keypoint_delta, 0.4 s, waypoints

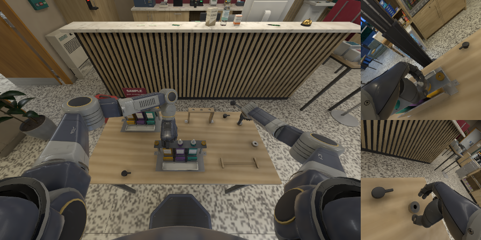R 434 675 521, -1 100 0, 71 0 71, 54, tips 15 12 124, 24 81 125, 6 81 125, -10 40 66, -21 39 59. L -70 562 296, 0 100 0, 0 0 100, 27, tips 14 -26 124, 23 -69 125, 6 -68 125, -11 -43 56, -22 -42 51. Base. Head 0 52. Camera 719, 0 79 61, 100 0 0

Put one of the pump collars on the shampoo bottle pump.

R500501500t500500500i500500500r500500499l499500499 L501500500482500502517501498t501503500i499497500m499497500r500500500l501500500
